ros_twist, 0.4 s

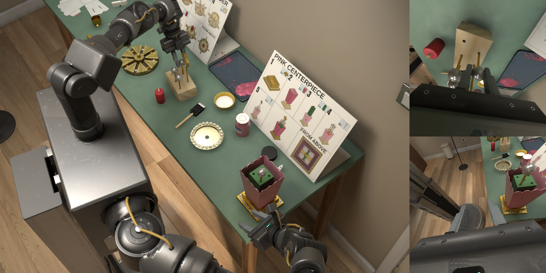R 374 -170 270, -26 78 -57, 95 31 0, 45. L 467 637 124, 5 -35 -94, 99 12 0, 26. Base. Camera 90 -694 1565, 18 54 -82, 92 -40 -6

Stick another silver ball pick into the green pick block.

right_twist: {linear: {x: 0.000, y: 0.000, z: 0.000}, angular: {x: 0.00, y: 0.00, z: 0.00}}
right_gripper: {position: 0.045}
left_twist: {linear: {x: -0.005, y: 0.006, z: 0.151}, angular: {x: 0.02, y: 0.01, z: 0.00}}
left_gripper: {position: 0.022}
cmd_vel: {linear: {x: 0.000, y: 0.000}, angular: {z: 0.000}}
